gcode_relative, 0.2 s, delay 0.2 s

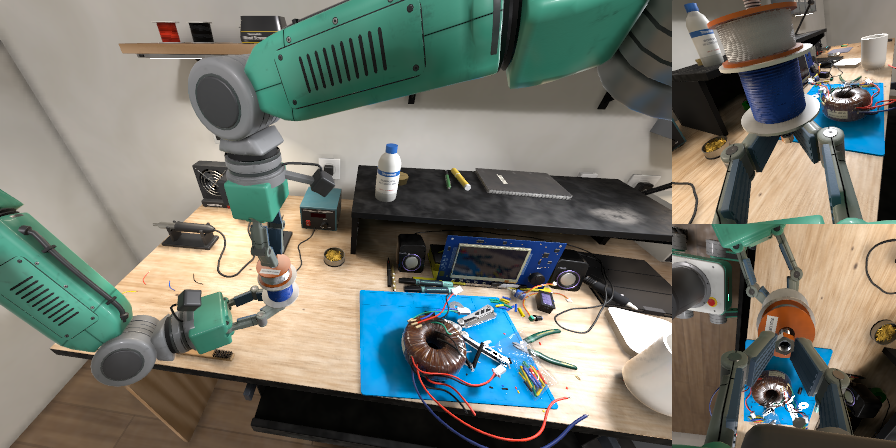R 410 137 266, 0 0 -100, 100 -5 0, 16. L 407 144 159, 50 -87 0, -87 -50 1, 10. Base. Camera 131 12 531, 81 8 -59, 10 -99 0

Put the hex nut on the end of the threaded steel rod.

T1 G91 G1 X0.1 Y0.6 Z-0.2 A0.0 B0.0 C-22.4 S0.0
T2 G91 G1 X0.0 Y0.0 Z0.0 A0.0 B0.0 C0.0 S0.0
